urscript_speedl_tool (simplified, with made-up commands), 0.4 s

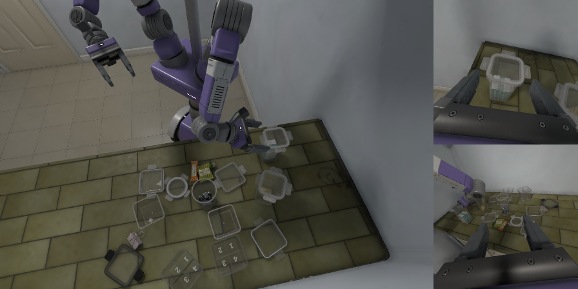R -320 467 499, 54 35 -77, -82 0 -58, 65. L 150 623 360, 87 48 15, 18 -1 -98, 94. Camera 802, -1 88 47, 100 2 0

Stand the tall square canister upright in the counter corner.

right: speedl(in_tool([0.000, 0.000, 0.000, 0.00, 0.00, 0.00]), a=5)
right: rq_move(78)
left: speedl(in_tool([-0.146, -0.002, 0.071, -0.01, 0.00, 0.03]), a=5)
left: rq_move(1)
